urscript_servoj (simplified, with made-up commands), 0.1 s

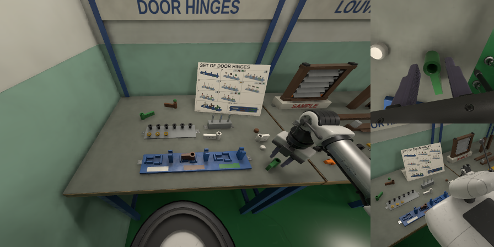R joints 110 93 -83 106 -85 96 -120, 505 -409 46, 1 -1 -100, -89 -45 0, 37. Torso joints 572. Base. Camera 252 -4 518, 72 -3 -69, -4 -100 0
servoj([1.9238, 1.6299, -1.4430, 1.8520, -1.4861, 1.6671, -2.0999])
rq_move(168)
set_torso([0.572])
set_base([0.000, 0.000, 0.0000])

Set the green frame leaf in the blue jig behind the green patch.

servoj([1.9246, 1.6110, -1.4670, 1.8606, -1.5102, 1.6472, -2.0959])
